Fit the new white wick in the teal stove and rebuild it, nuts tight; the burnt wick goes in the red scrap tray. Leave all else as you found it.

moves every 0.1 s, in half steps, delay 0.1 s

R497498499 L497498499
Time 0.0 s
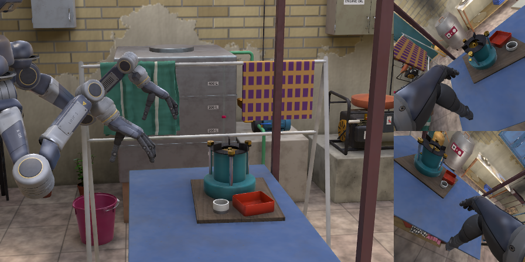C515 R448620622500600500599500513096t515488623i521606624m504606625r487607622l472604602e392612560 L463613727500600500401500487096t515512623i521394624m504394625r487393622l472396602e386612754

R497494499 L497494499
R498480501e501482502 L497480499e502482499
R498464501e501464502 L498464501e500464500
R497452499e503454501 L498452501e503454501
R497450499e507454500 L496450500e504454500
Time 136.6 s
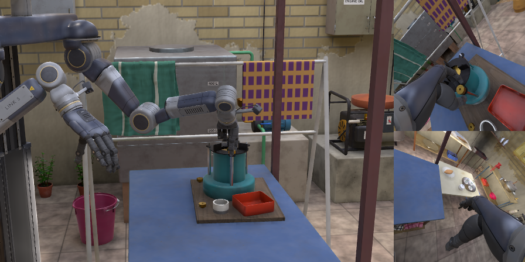C515 R434601554500600500588500452096t515488623i521606624m504606625r487607622l472604602e353593538 L529633682500600500479500402030t515476624i524431625m506431626r490460562l479461556e452604682

L496498500499608498500r500500502l500500502e441546556
L498498501500608500500
L498500501500608500500
L498500501500608500500
L498500501500608500500
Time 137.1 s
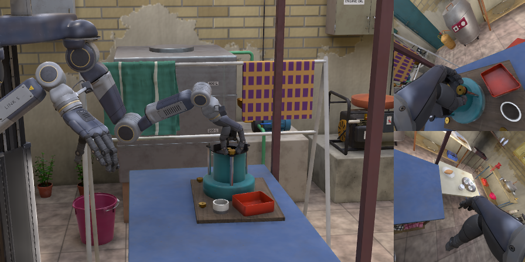C515 R434601555500600500588500452096t515488623i521606624m504606625r487607622l472604602e353593538 L529633682499600500406500466031t515476624i524431625m506430626r490460566l478461559e436616696

L498500501497608499500
L499498503497608499500
L499498503500608500500
L499498503500608500500
L498498501498608501500
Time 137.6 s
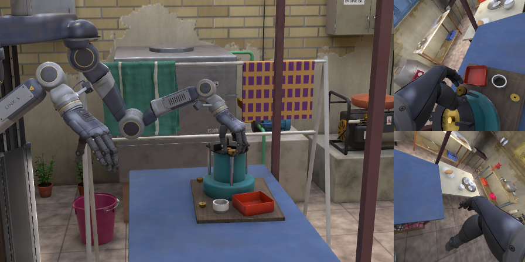C515 R434601555500600500588500452096t515488623i521606624m504606625r487607622l472604602e353593538 L529633682500600501422500563031t515476624i524431625m506430626r490460566l478461559e440612705

L498498501498608501500
L498498501498602501500
L498496501500594500500
L496496500500570500500t500496500i500505500m500506500
L496496500500532500500
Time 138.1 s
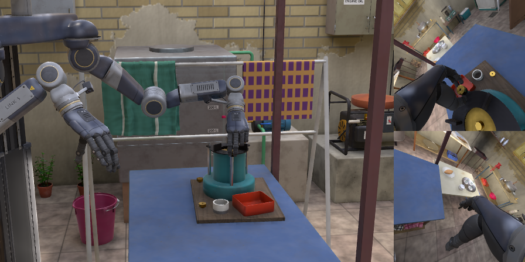C515 R434601555500600500588500452096t515488623i521606624m504606625r487607622l472604602e353593538 L529633682500600500509500600031t515476624i524431625m506430626r490460566l478461559e460592709

Lt500496500i500505500m500506500
L496498500499498498500t500496501i500506500m500506500
Lt500501500i500505500m500506500
L498500501500498500500t500499500i500501500m500502500
L498500501501478502500t501494498i499502499m500502498
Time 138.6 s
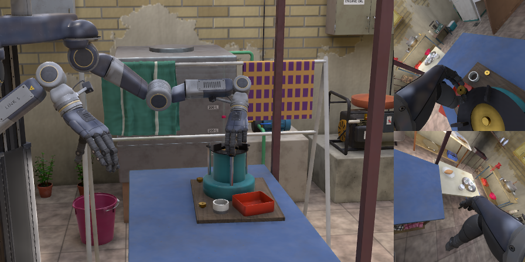C515 R434601555500600500588500452096t515488623i521606624m504606625r487607622l472604602e353593538 L529633682500600499522501597020t515473625i524437626m506438626r490460566l478461559e463588708

L498500501500442500500t501489497i499504498m500504497r500499498l501499498
L497500502500416500500t502487497i499506498m500505497r500500497e432580517
L496498500500404500500l501500497
L497498499500396500500m499506498r500500497l500500498
L496498498500392500500r500500497l500500498
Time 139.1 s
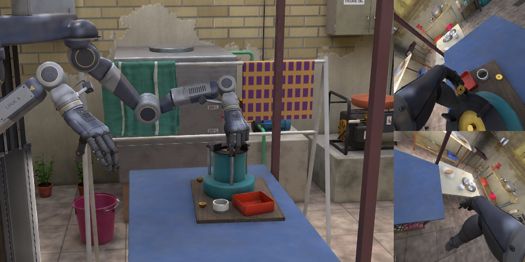C515 R434601555500600500588500452096t515488623i521606624m504606625r487607622l472604602e353593538 L529633683500600500466500594018t514471624i524437625m507439625r490460563l479460557e450603710

L496498498502392499500r500500497l500500498
L496500498502392499500
L496500498500392500500r500500497l500499498
L498498497500394500500
L498498497500394500500i499507498l500499498
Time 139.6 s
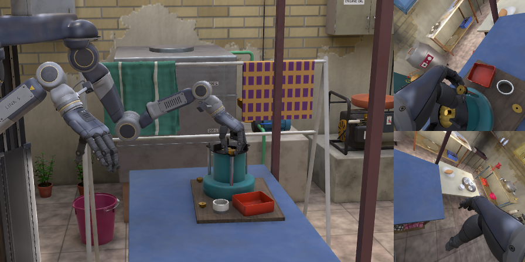C515 R434601555500600500588500452096t515488623i521606624m504606625r487607622l472604602e353593538 L529633683500600500402500520017t514471624i524437625m506439625r491460559l479460554e435616702

L498498497503392501500r499499498l500499498
L498498497503392501500
L499498498503392501500e558464456
L499498498501392502500r500498499
L499498498501392502500
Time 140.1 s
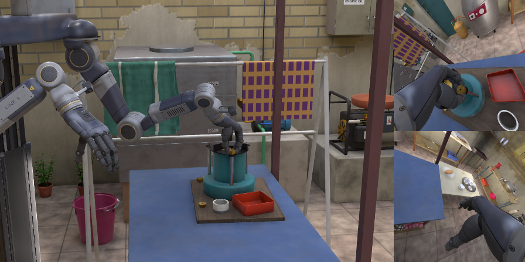C515 R434601555500600500588500452096t515488623i521606624m504606625r487607622l472604602e353593538 L529633683500600499432500427017t514471624i524438625m506439625r490459557l478458551e442612691

L498498497501402502500t502492498i499504499m500503499r500499500
L498498497503442501500t501498500i500501500m500501500r500501500
Lt500501500i500499500m500499500
L499498498t500503500i500498500m500498500r500501500
L499498498498512501500t501504500i500497500m500497500
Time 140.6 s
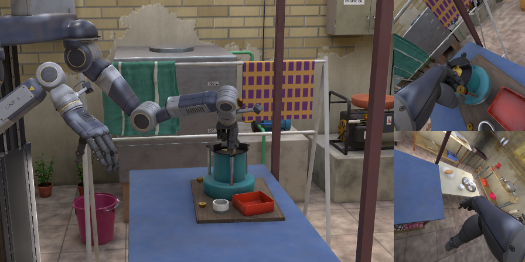C515 R434601555500600500588500452096t515488623i521606624m504606625r487607622l472604602e353593538 L529633683501600501492501400019t514472624i524437626m506438626r490459556l478458551e454602681

L499498498498552501500t501504500i500495500m500495500r500500501l500500501
L498500501501590502500i500495500m500493499r500500503l501502503
L497500502500606500500m500493499r500501504l501502505e441554556
L497498502500608500500m501497500r500501507l500501504
L498498501500608500500l500500502
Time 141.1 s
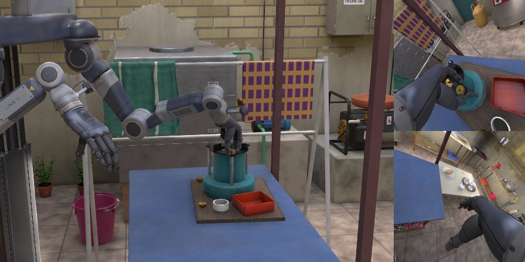C515 R434601555500600500588500452096t515488623i521606624m504606625r487607622l472604602e353593538 L529633682500600500439500421031t514476624i524430626m506430625r490459559l479460554e444611689

L498500501500608500500m500501500r500500504l500500502
L498500501500606500500m500501500r500500502
L498498501499606498500r500500502l500500502
L498498501497608499500l500500502
L499498503498608501500e533472545
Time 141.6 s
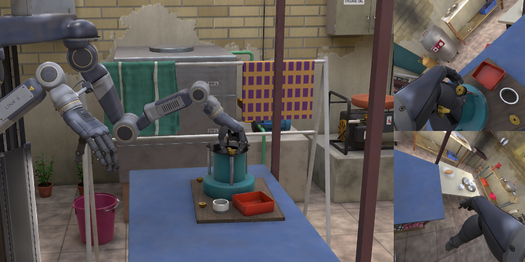C515 R434601555500600500588500452096t515488623i521606624m504606625r487607622l472604602e353593538 L529633682500600501401500511032t514477624i524430626m506430625r490460565l478460558e435616700

L499500503500608500500
L499500503500608500500
L498498501498608501500
L498496501498606501500
L497496499498600501500
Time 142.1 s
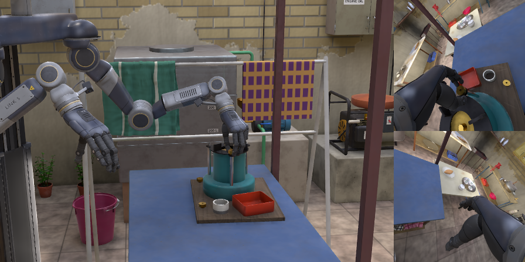C515 R434601555500600500588500452096t515488623i521606624m504606625r487607622l472604602e353593538 L529633682500600500458500591032t514477624i524430626m506430625r490460566l478460559e448605710

L496496500500592500500t501498500i500503500m500502500
L497496502499562498500t501495500i500506500m500505500
L496498500500526500500i500506500m500505500
L496500500500504500500t500495500i500507500m500506500
Lt500501500i500507500m500506500
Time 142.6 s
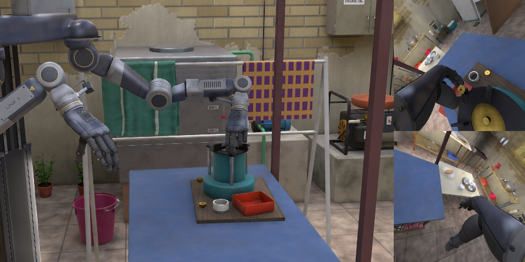C515 R434601555500600500588500452096t515488623i521606624m504606625r487607622l472604602e353593538 L529633682500600500523500597024t515473624i524435626m506434626r490460566l478460559e463587709

L497498499500472500500t500501500i500507500m500506500
L497500499500434500500i499501499m500506500
L497500502502412499500m500503500
L498500504500400500500t501493499i499505499m500501499
L497500502500394500500t501489497i499509498m500503497r500500497l501500498
